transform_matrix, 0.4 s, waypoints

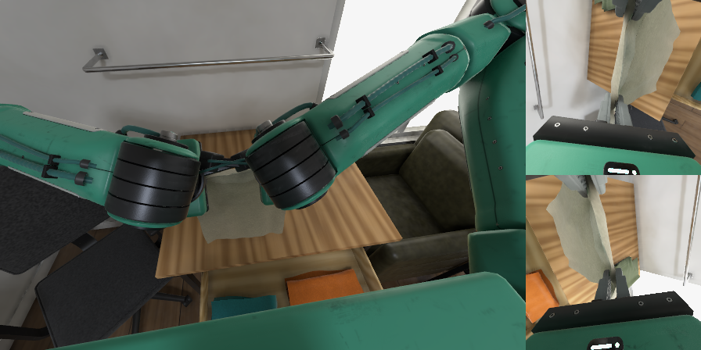R 414 -60 1171, 68 0 -73, 73 0 68, 10. L 412 72 1167, 67 0 -74, -74 0 -67, 10. Base. Head -9 49. Camera 132 -12 1476, 65 -10 -75, -15 -99 0
right matrix: -0.002 0.735 0.678 0.414 1.000 0.001 0.002 -0.060 0.000 0.678 -0.735 1.171; gripper: 0.010
left matrix: 0.000 -0.740 0.673 0.412 -1.000 0.000 0.000 0.072 0.000 -0.673 -0.740 1.167; gripper: 0.010
base: 0.000 0.000 0.000
head: -0.149 0.851

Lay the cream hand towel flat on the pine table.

right matrix: -0.009 0.671 0.741 0.498 1.000 0.004 0.008 -0.058 0.002 0.741 -0.671 1.038; gripper: 0.005
left matrix: -0.014 -0.674 0.739 0.497 -1.000 0.007 -0.012 0.074 0.003 -0.739 -0.674 1.036; gripper: 0.006
head: -0.147 0.849
